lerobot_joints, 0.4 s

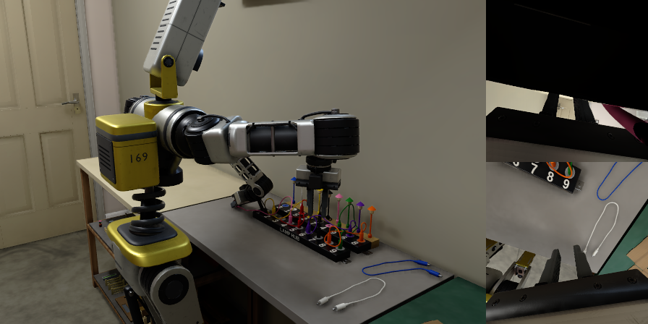R joints 110 66 -117 125 91 -78 21, 353 -262 197, 0 0 -100, 58 -81 0, 25. L joints 75 17 -129 67 64 -93 -24, 461 315 15, -1 82 -57, -100 -1 0, 25. Torso joints 473. Base. Camera -415 -1078 643, 53 81 -27, 84 -55 -1
{"right_j1.pos": 110.0, "right_j2.pos": 65.8, "right_j3.pos": -117.3, "right_j4.pos": 124.9, "right_j5.pos": 91.4, "right_j6.pos": -78.4, "right_j7.pos": 21.4, "right_grip.pos": 23, "left_j1.pos": 74.9, "left_j2.pos": 17.3, "left_j3.pos": -128.8, "left_j4.pos": 66.6, "left_j5.pos": 64.2, "left_j6.pos": -93.4, "left_j7.pos": -24.4, "left_grip.pos": 22, "t1.pos": 472.6, "forward.pos": 0.0, "left.pos": 0.0, "turn_left.pos": 0.0}

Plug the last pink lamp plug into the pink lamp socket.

{"right_j1.pos": 109.9, "right_j2.pos": 65.7, "right_j3.pos": -117.2, "right_j4.pos": 124.8, "right_j5.pos": 91.6, "right_j6.pos": -78.3, "right_j7.pos": 21.4, "right_grip.pos": 23, "left_j1.pos": 74.6, "left_j2.pos": 17.1, "left_j3.pos": -128.9, "left_j4.pos": 66.2, "left_j5.pos": 64.1, "left_j6.pos": -93.2, "left_j7.pos": -24.5, "left_grip.pos": 0, "t1.pos": 472.5, "forward.pos": 0.0, "left.pos": 0.0, "turn_left.pos": 0.0}
